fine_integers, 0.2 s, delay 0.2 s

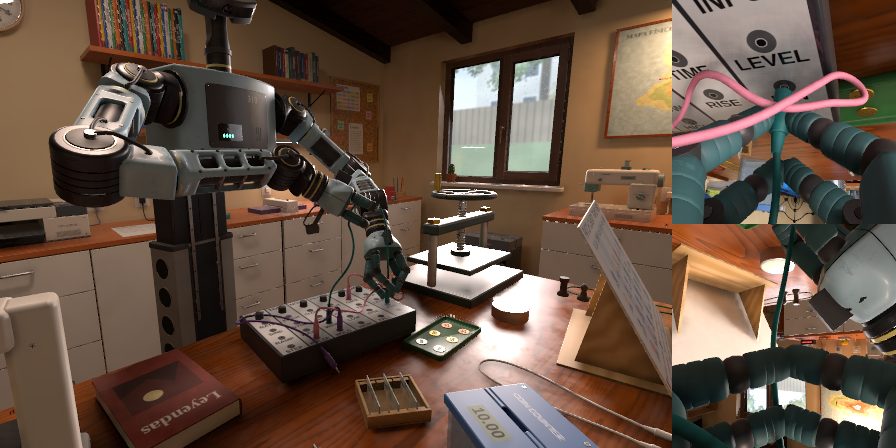R 485 14 1006, 61 61 -50, -71 71 0, 0, tips 19 -3 107, 19 6 110, -19 5 108, -19 -4 108. L 510 37 850, 44 -45 -78, 65 76 -7, 3, tips 17 7 129, 19 -12 131, -19 -5 130, -19 5 130. Base. Camera 813 -661 1135, -53 83 -18, 85 53 -1
48546,1374,100579,-8148,19685,4666,0,1856,-318,10710,1857,565,10975,-1857,480,10815,-1857,-439,10793,50958,3747,84968,8430,23602,-3915,331,1749,733,12895,1857,-1218,13053,-1857,-466,12971,-1857,462,12997,0,0,0

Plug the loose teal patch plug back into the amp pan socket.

48740,1423,100484,-8139,19695,4683,0,1856,787,9798,1857,-1339,8877,-1857,-1323,9015,-1857,1364,8993,50989,3832,83867,8430,23636,-3884,0,1804,-1699,11356,1857,2619,10247,-1857,2981,10091,-1857,-3091,10018,5,1,-1
